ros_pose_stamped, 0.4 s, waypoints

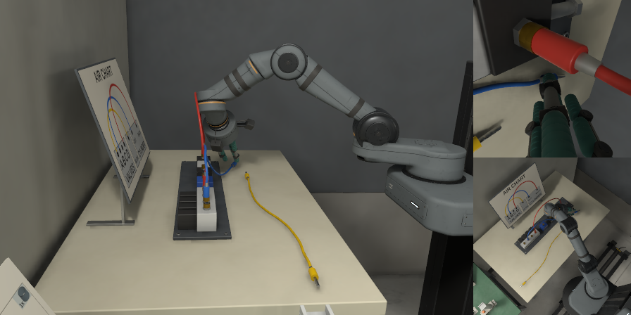R 556 -366 51, -26 -66 -71, 69 -64 35, 30. Camera 680 992 442, -10 -95 -28, -99 10 3
pose: {position: {x: 0.5556, y: -0.3660, z: 0.0506}, orientation: {x: 0.869, y: 0.311, z: -0.252, w: 0.290}}
gripper: {position: 0.0301}

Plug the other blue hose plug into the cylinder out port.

pose: {position: {x: 0.5432, y: -0.4004, z: 0.0213}, orientation: {x: 0.869, y: 0.309, z: -0.250, w: 0.293}}
